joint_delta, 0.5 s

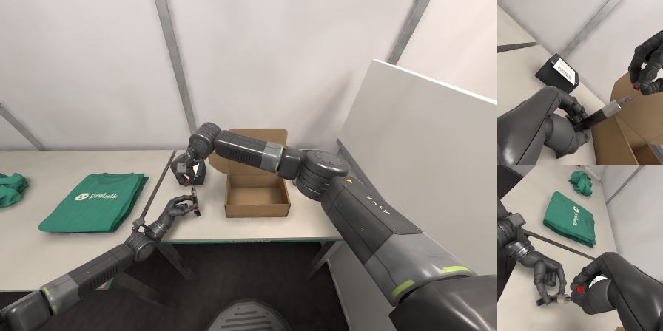R joints 79 -1 -79 69 75 -60 1, 491 180 197, 0 -1 -100, 38 92 -1, 0, tips 16 39 124, 24 51 126, 6 57 125, -10 43 56, -22 42 51. L joints 21 51 -58 88 53 22 84, 491 187 73, 33 -94 -10, -94 -34 0, 13, tips 15 -32 124, 23 -59 125, 7 -59 125, -10 -42 56, -22 -42 51. Torso joints 346. Base. Camera 80 -4 644, 73 -6 -68, -8 -100 0

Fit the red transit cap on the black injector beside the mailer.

R474519510525493536502500t499512496i499496499m500491496r500500500l501500500 L508492472461479583557488t502476491i498511496m499513494r500500500l500500500
